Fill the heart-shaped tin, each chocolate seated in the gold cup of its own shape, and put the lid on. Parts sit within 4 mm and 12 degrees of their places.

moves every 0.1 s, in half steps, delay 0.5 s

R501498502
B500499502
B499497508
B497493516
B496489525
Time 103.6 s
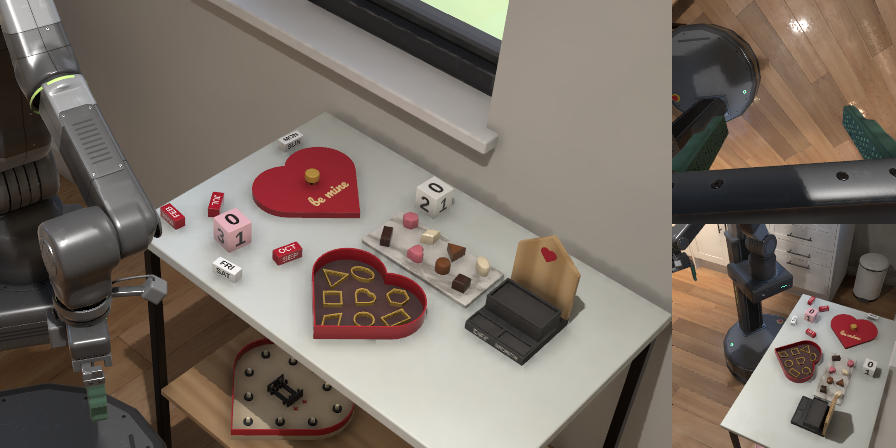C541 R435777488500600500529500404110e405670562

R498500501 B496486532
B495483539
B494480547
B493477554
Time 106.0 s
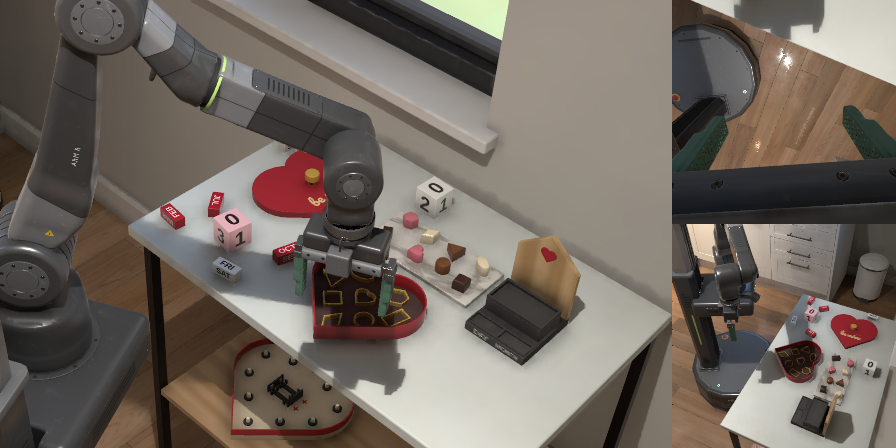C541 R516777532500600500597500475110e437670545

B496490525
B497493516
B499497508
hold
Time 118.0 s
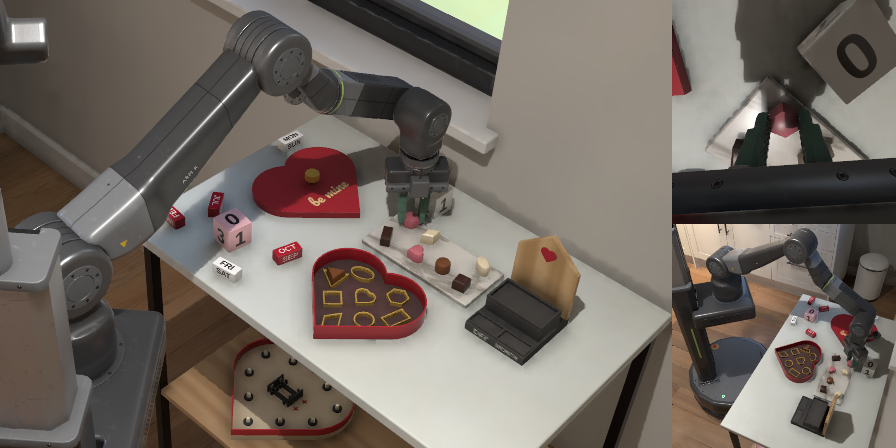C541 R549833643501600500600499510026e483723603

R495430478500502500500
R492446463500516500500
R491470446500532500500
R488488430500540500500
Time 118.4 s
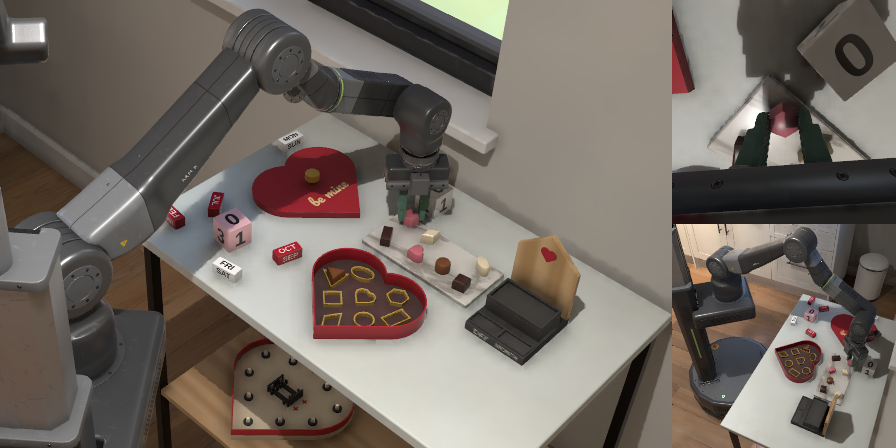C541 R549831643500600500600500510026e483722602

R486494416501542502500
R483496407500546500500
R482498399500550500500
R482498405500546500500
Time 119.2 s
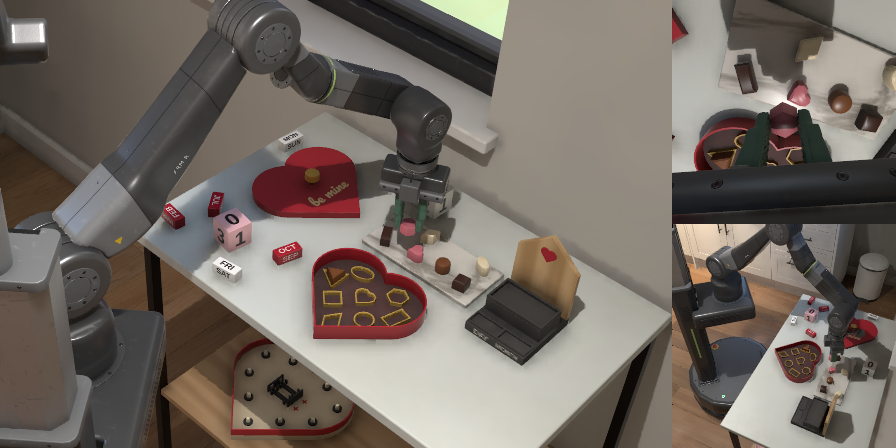C541 R545818615501600501593500463026e479701585

R492532461
R496534474
R496528489
R497516497
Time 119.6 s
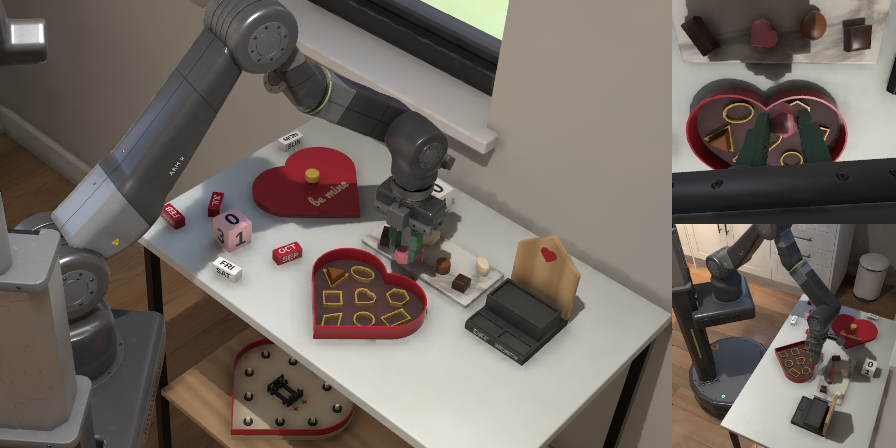C541 R543819600501600500577500436026e478697578

hold
hold
R498510501
R500522500
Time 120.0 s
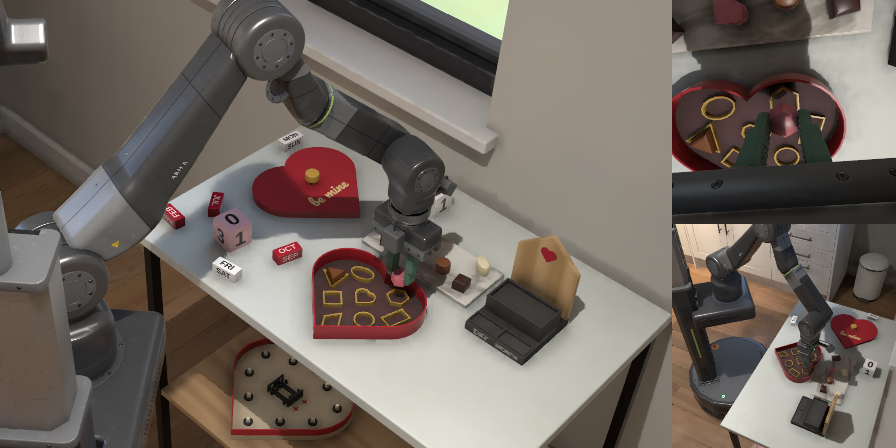C541 R542826594500600500574500433026e481699577

R500526500
R499524498
R497520499
R497516499500500500510
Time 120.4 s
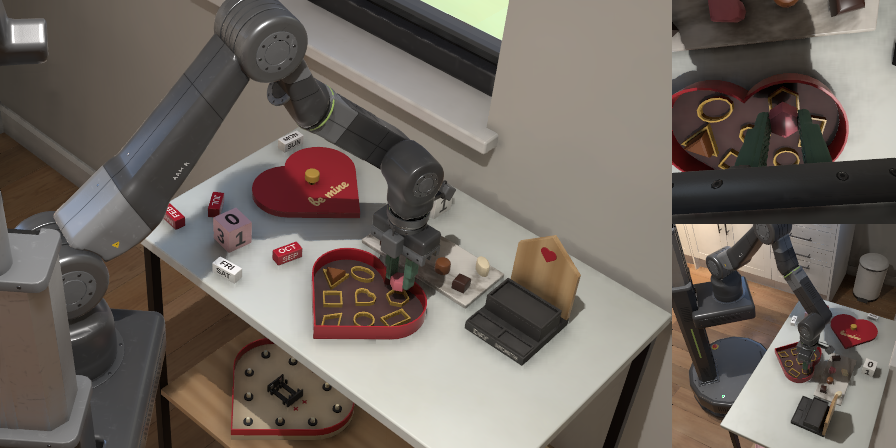C541 R542828594500600500574500433026e482700578

R498510501500500500506
hold
hold
hold
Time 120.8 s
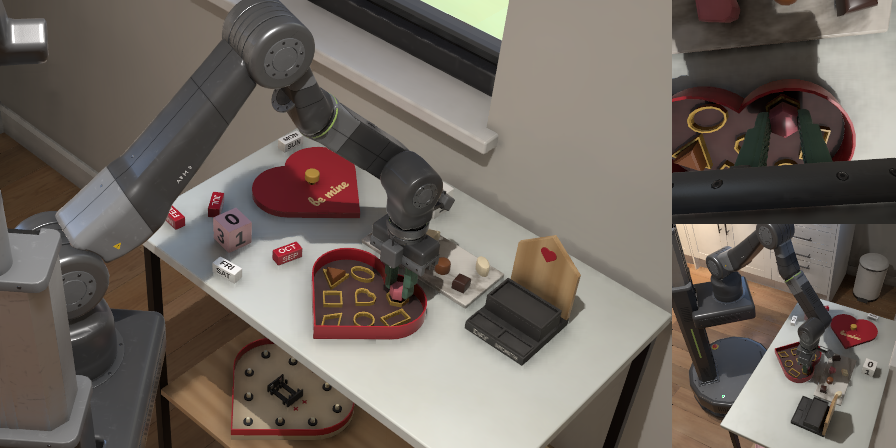C541 R542833594500600500574500433026e484703579

hold
hold
hold
hold
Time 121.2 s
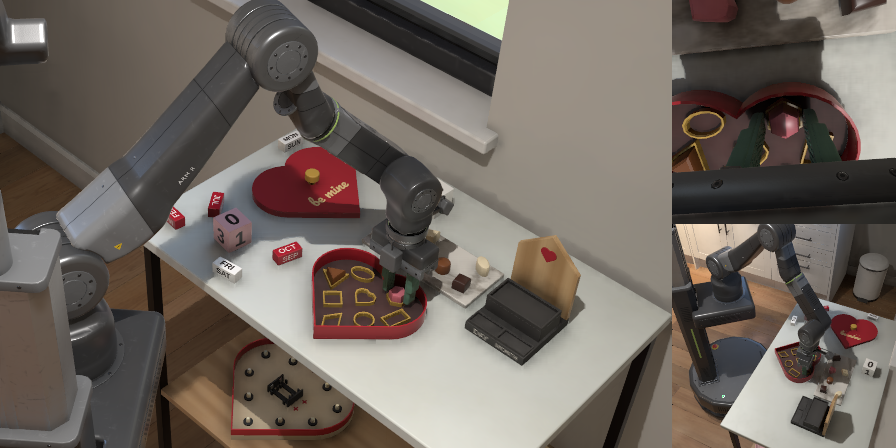C541 R542835594500600500574500433034e485704580

R497480499
R498460501
R505442515
R512436538500502500503
R521458567500508500500
R530484589500514500505
R530506589500514500500
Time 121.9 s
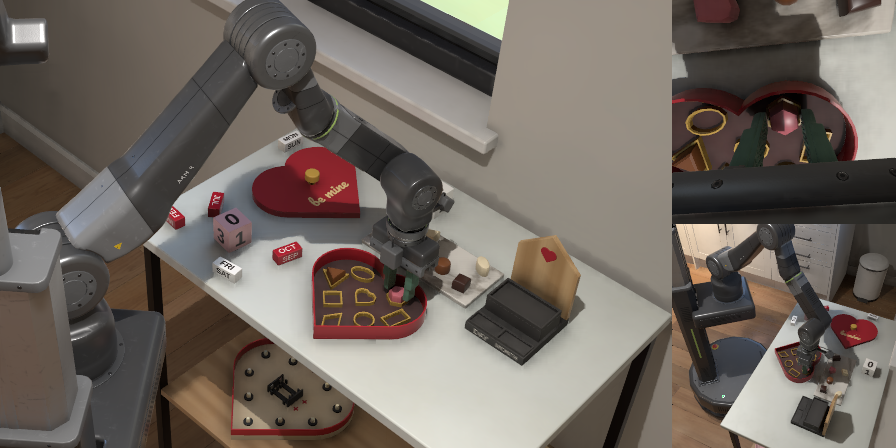C541 R542831595500600500574500433032e483702579

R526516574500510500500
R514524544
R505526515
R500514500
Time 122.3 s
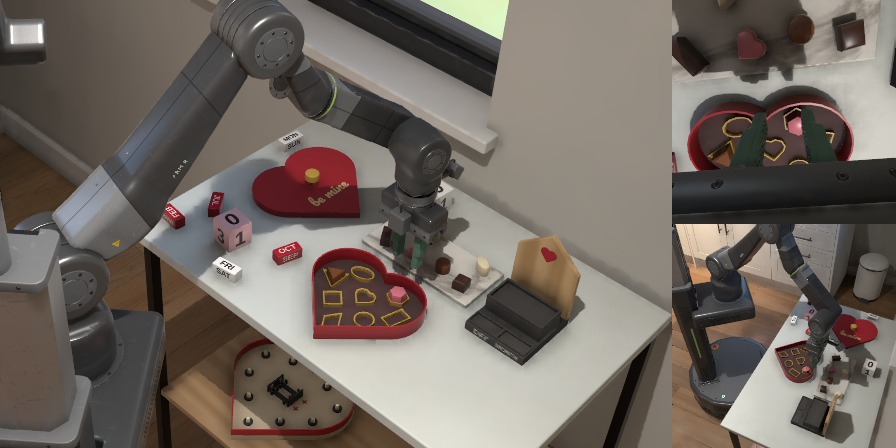C541 R547822608500600500570500429037e481703583

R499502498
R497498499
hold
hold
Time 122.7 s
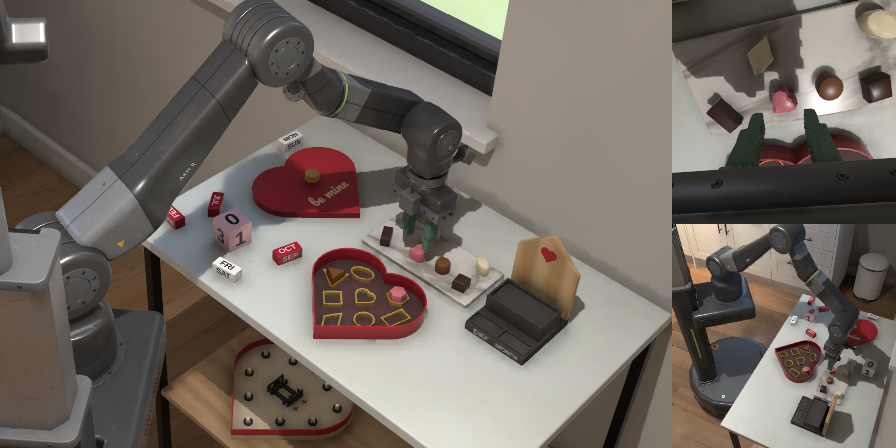C541 R551826619500600499567500426037e484709589

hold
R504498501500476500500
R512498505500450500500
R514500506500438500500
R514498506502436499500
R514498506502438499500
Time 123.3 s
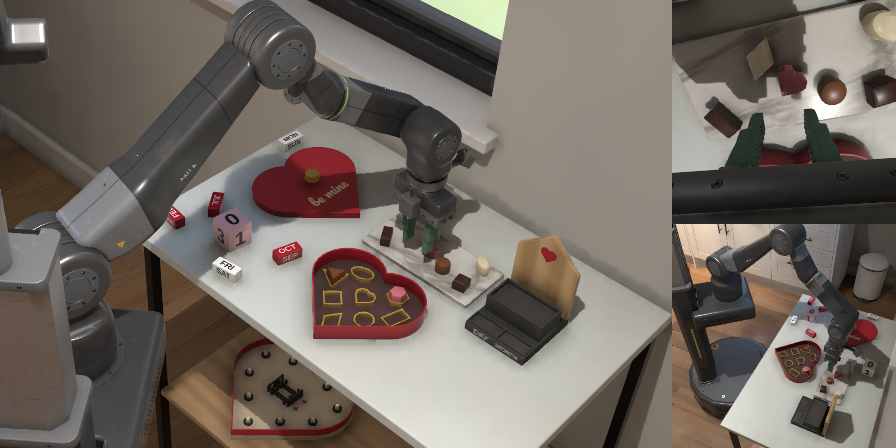C541 R551827619500600500567500426037e484711590

R515498508500438500500
R513498506500442500500
R510498505499448498500
R505498503499470498500
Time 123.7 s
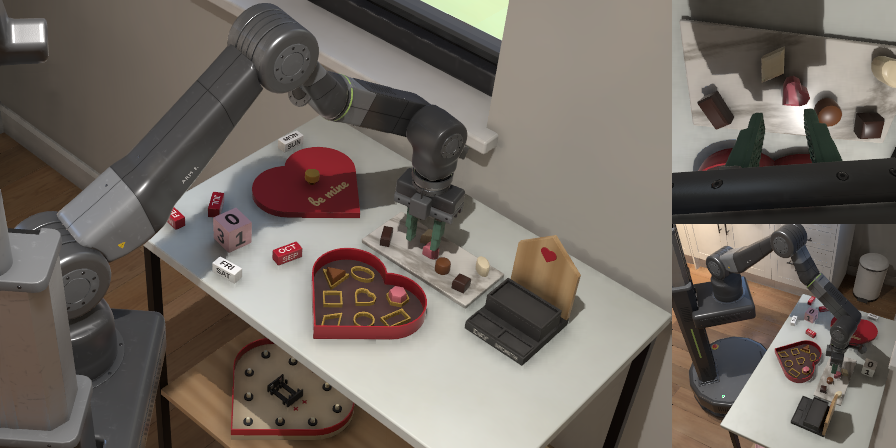C541 R554828621500600500592500461037e486713591

R500498500500490500500
hold
hold
R497506499
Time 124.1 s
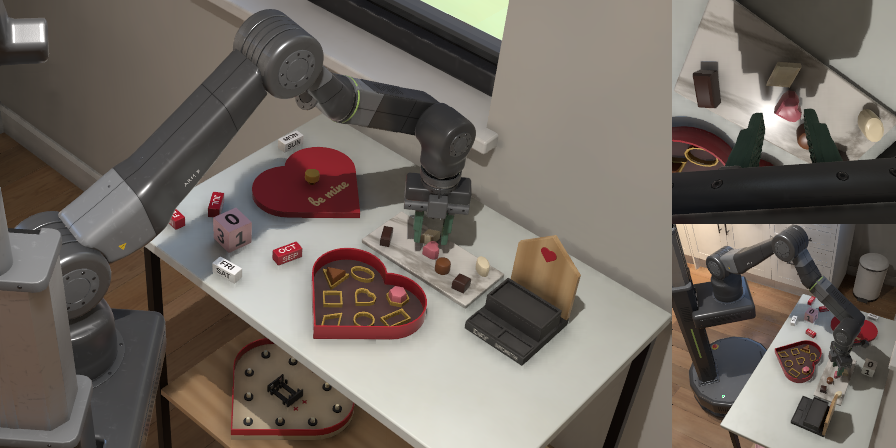C541 R557827622500600500600500504037e487716591

R498514501
R498520501
R499518498
R499516498
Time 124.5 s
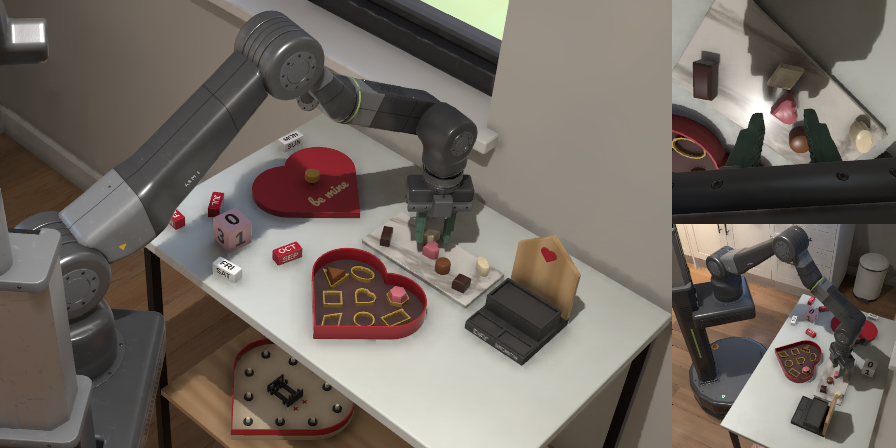C541 R558828623500600500600500508037e488716592

R497512499502502499487
hold
R499500496500500500500
R499498498
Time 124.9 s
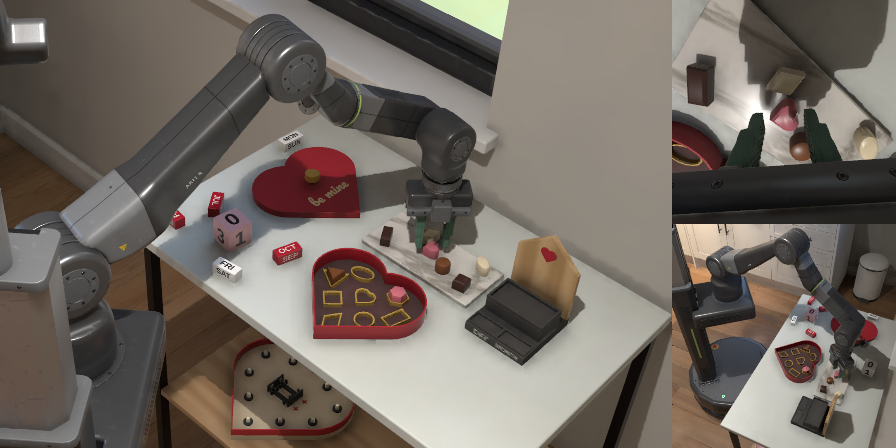C541 R558831623500600500600500508037e488718592

hold
hold
R497494499
R497482499500500500494
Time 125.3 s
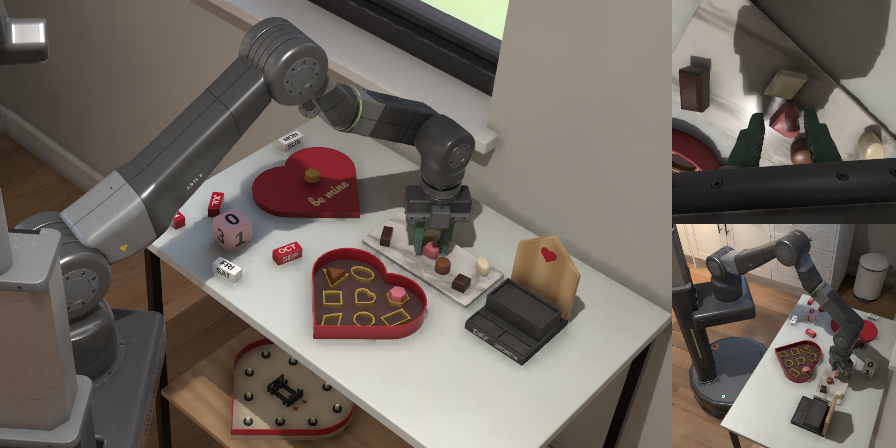C541 R557834623500600500600500507037e489719593

R497466497
R494446494
R488436489500498500500
R478444478500488500500
R466464465500478500500
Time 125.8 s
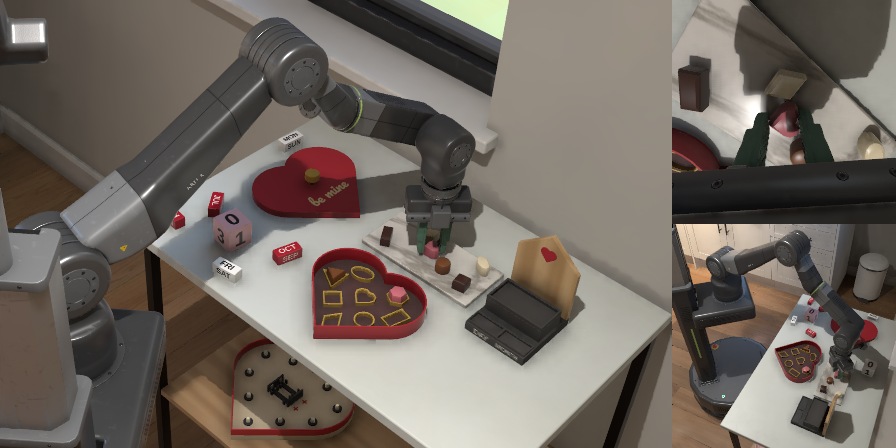C541 R558833623500600500600500508028e489719592

R454482456500468500500
R446492450500458500500
R439498442500454500500
R433498435500452500500
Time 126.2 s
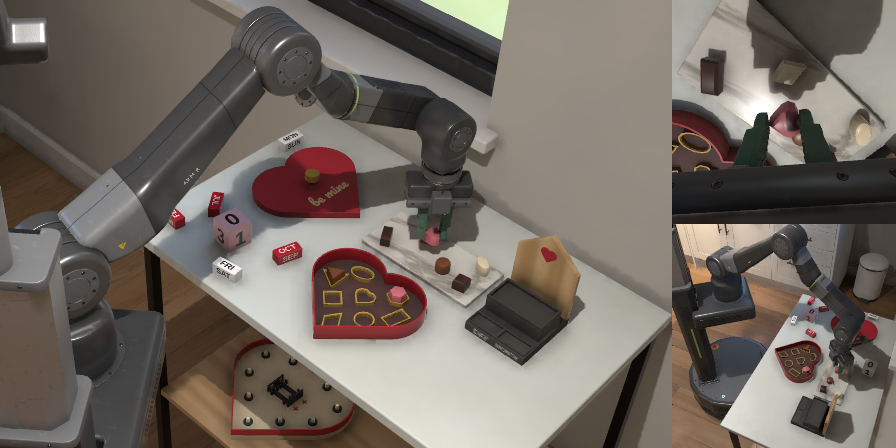C541 R556823622500600500600500508028e486713590

R436498438500456500500
R446498448500462500500
R458502461498464501500
R467506469498464501500
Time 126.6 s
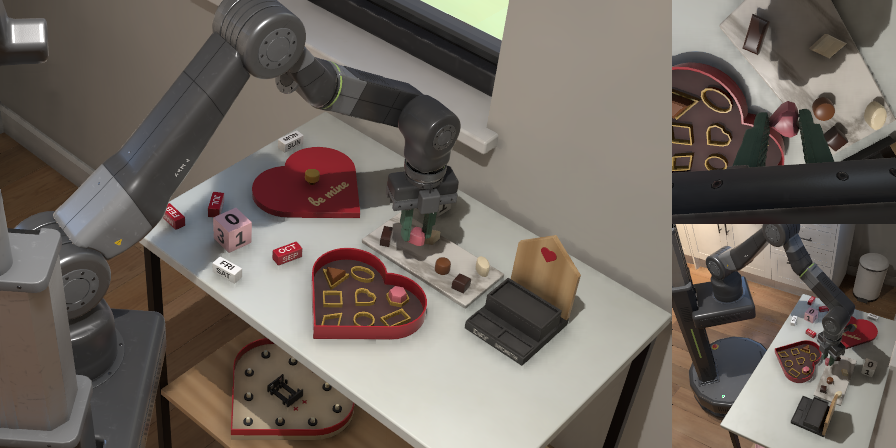C541 R547818613500600500595500532028e480702585

R473520473500478500500
R474532477
R482534485
R491526492
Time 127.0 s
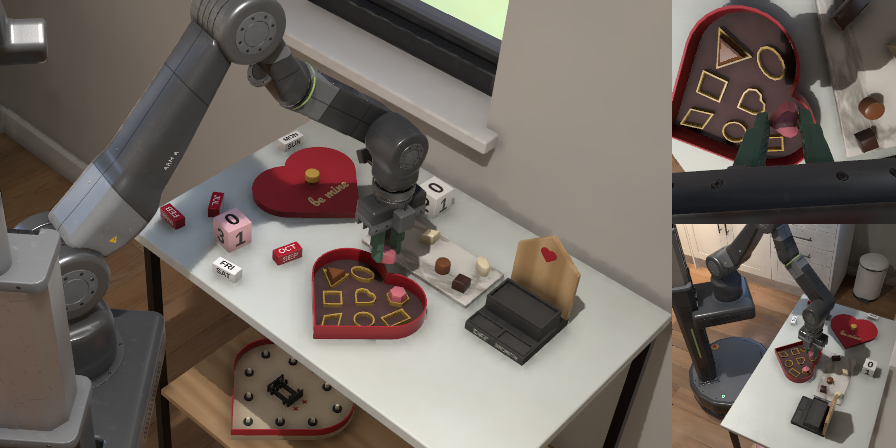C541 R534818600500600501579499561028e473693578

R497514499
hold
hold
hold
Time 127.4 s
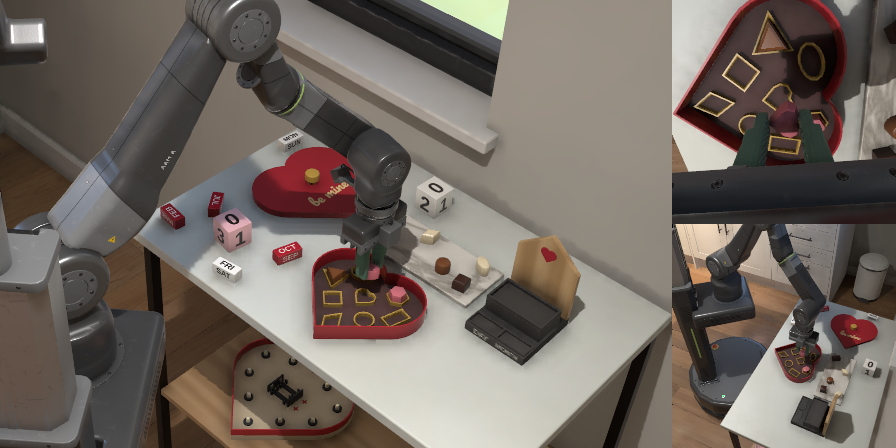C541 R528823594500600500568500574028e473692577

R499510498
R499524498
R499528498500498500500
R497524499
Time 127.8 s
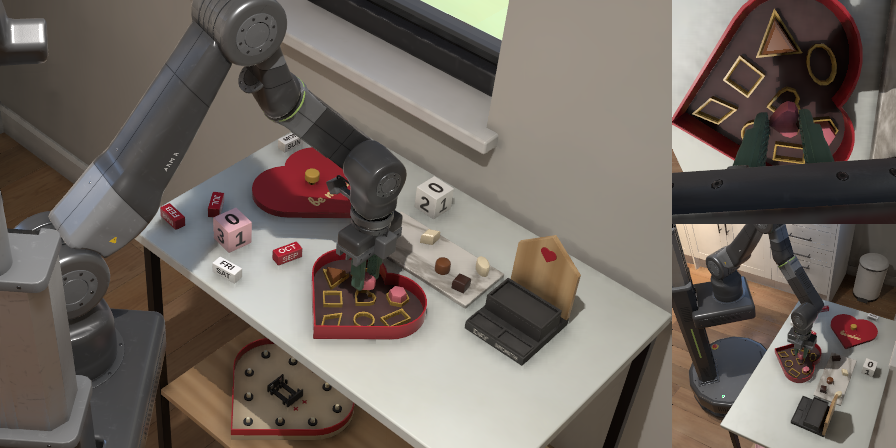C541 R527827593500600500568500574028e474693578

R497520499
R498516501500500500510
R500508500500500500506
hold
R497500499
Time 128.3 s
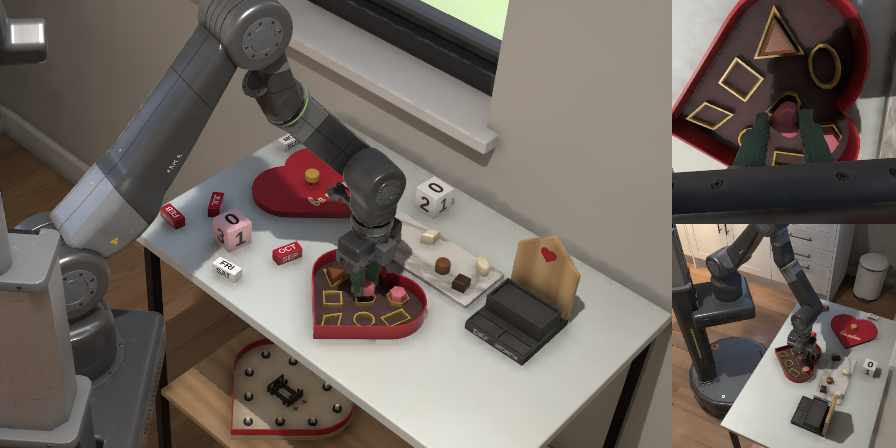C541 R527832593500600500567500574028e477697579

hold
hold
hold
hold
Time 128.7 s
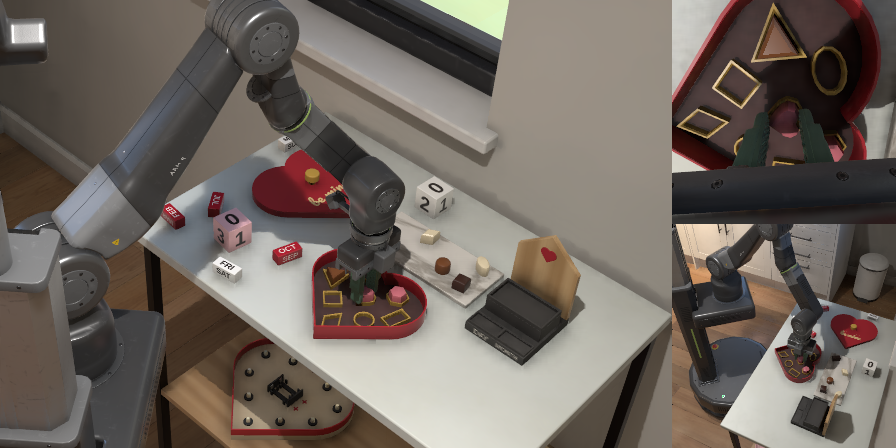C541 R527835593500600500567500574028e479698580

R499484498
R500466500
R508446504
R520438510499502498500
R546452525499508498500
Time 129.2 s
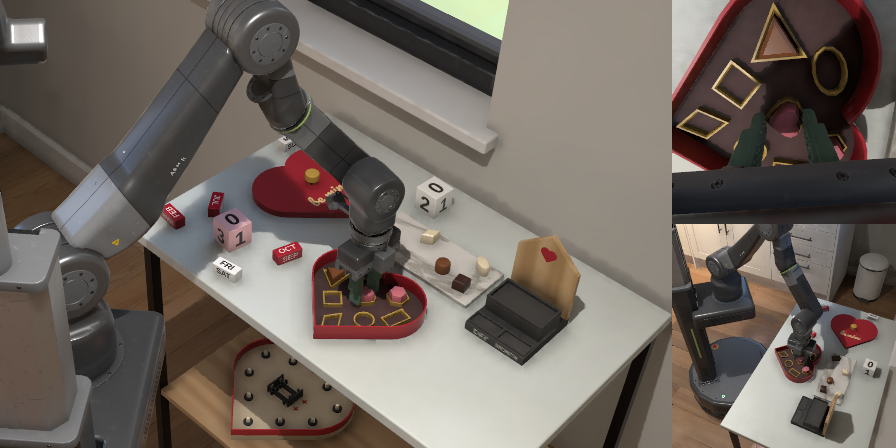C541 R527835593500600500567500574034e479698580

R572476540500512500500
R584492547501514502500
R584498547500514500500
R581498543499512498500
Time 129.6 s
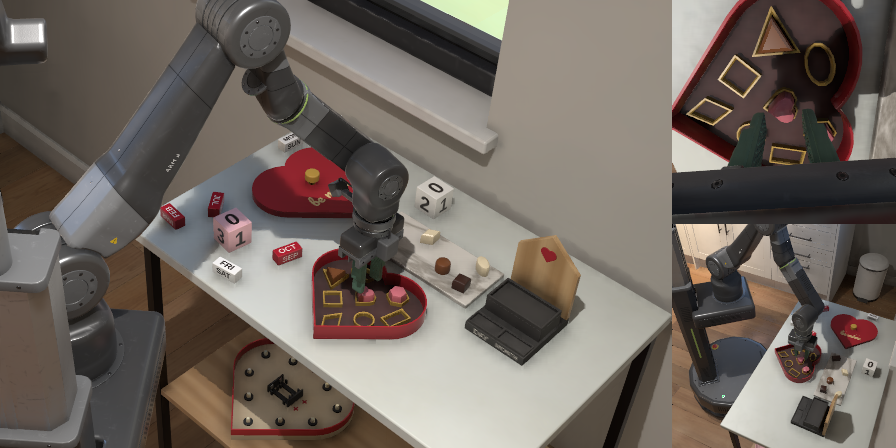C541 R530825594501600500568500574034e474693577

R574500541500512500503
R562510535502510499500
R546520525501506497500
R525524513501504497500
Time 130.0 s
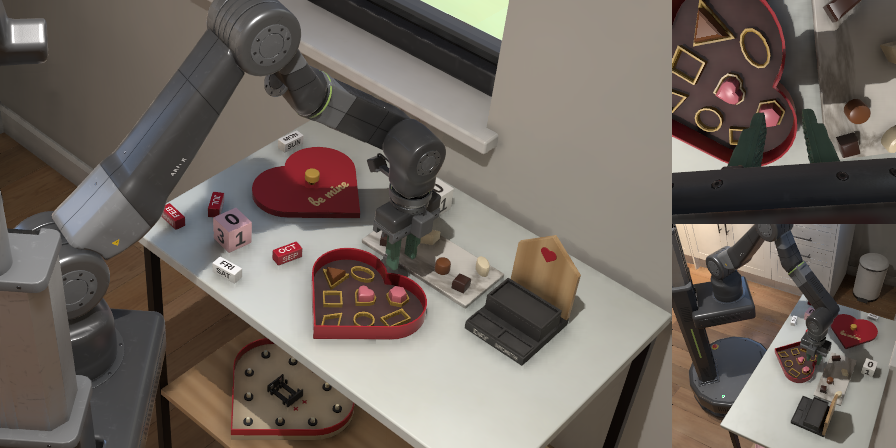C541 R547822604500600500575500567034e482701581

R508522506
R500512500500500500500
hold
hold
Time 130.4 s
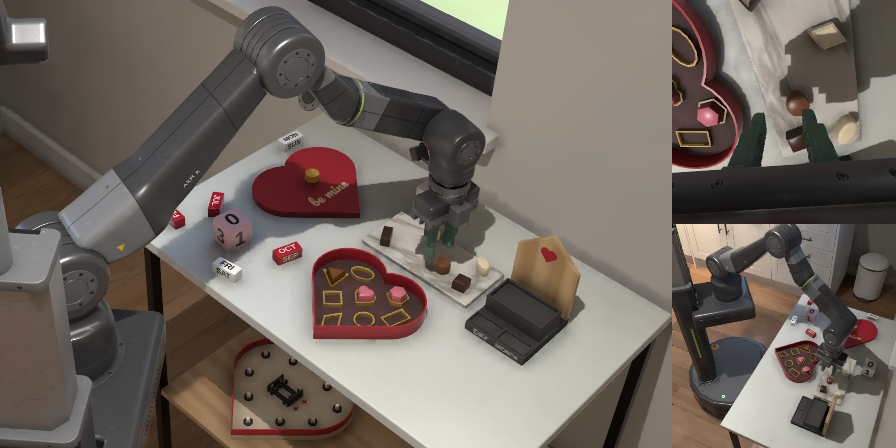C541 R560823611500600500579500561034e488710585

hold
hold
hold
R499506498500494500500
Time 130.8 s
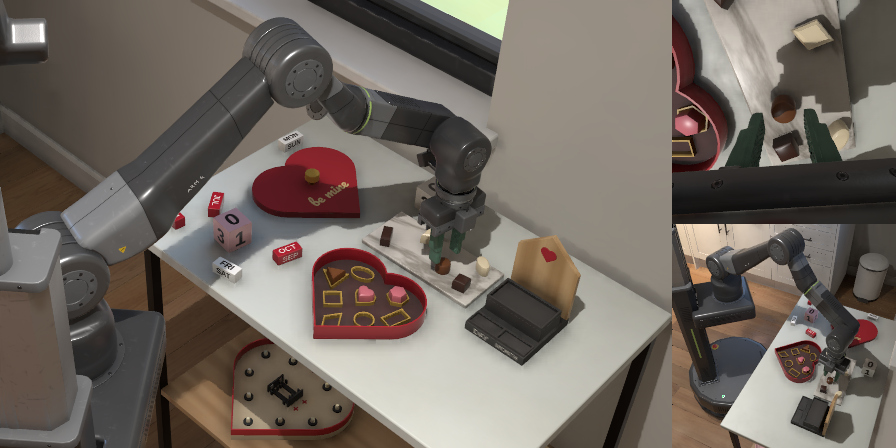C541 R562828613500600500580500561037e491716586

R497516499500488500500
R498520501502490499500
R498518501502494499500
R497516499
R497512499
R499506498
R499500498
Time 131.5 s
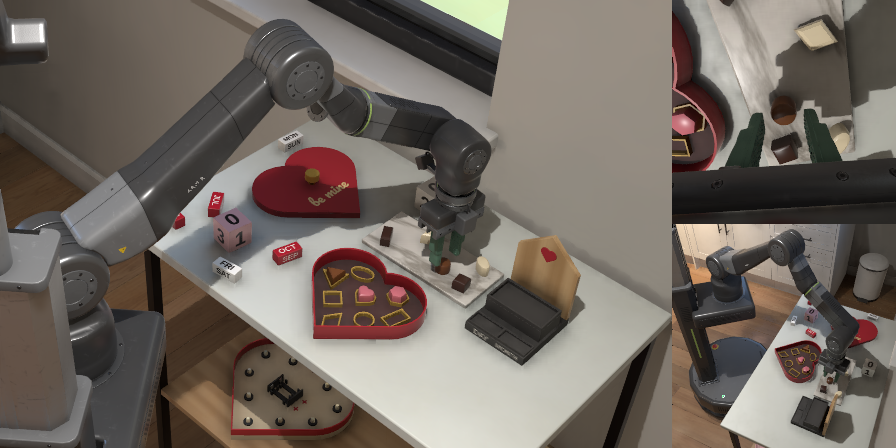C541 R562830613500600500576500565037e492717587

hold
R497498499500500500486
hold
hold
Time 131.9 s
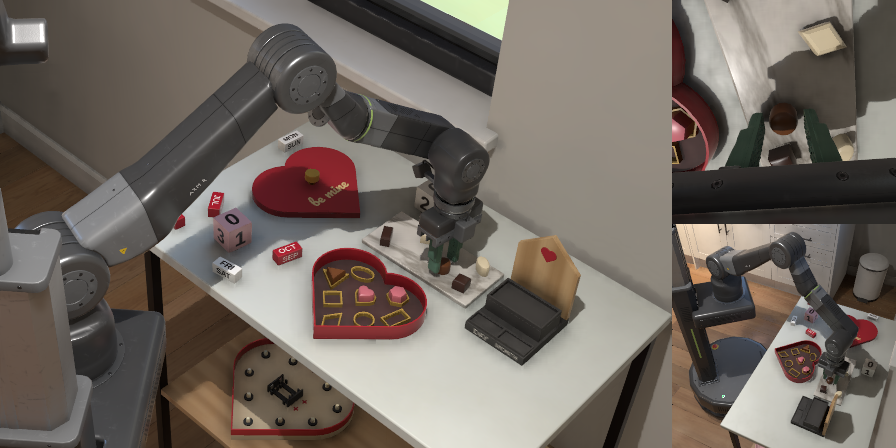C541 R562833613500600500575500566037e493719587

hold
hold
R497496499499500498494
R497494499
R497480499500500500500
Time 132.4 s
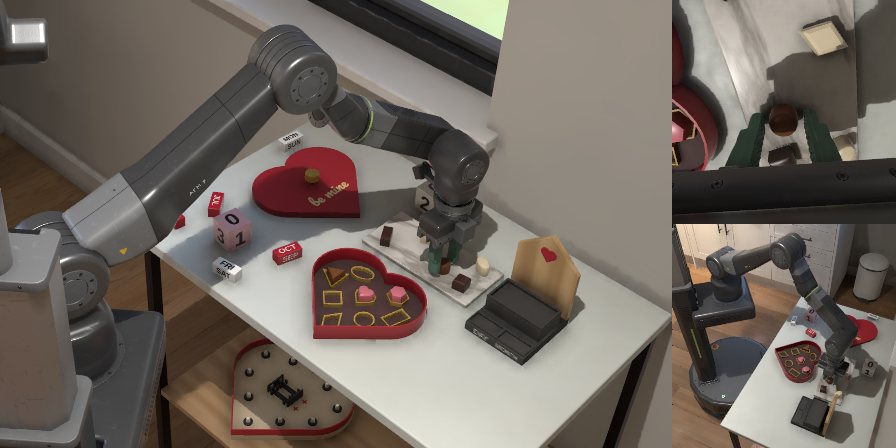C541 R562834613500600500575500566035e493719587

R497464497
R493442492
R482432485500502500500
R471446474500510500500
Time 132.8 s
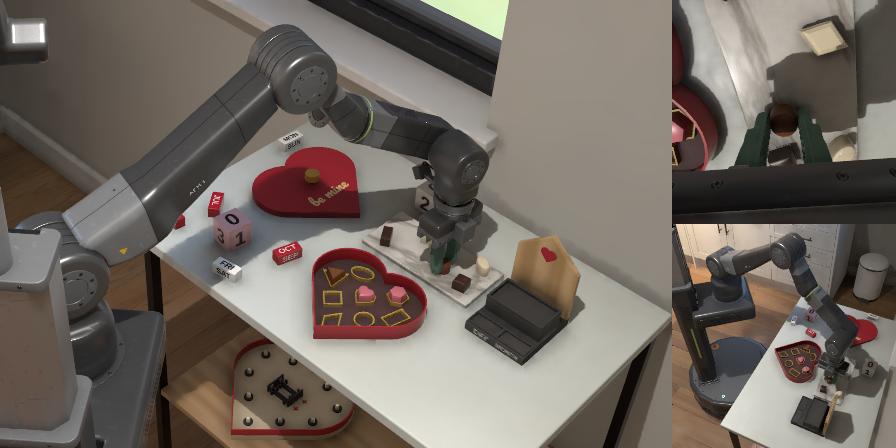C541 R562833613501600500575500566026e492719588

R461470462500518500500
R449486453500522500500
R438494444500524500500
R429498435501526502500
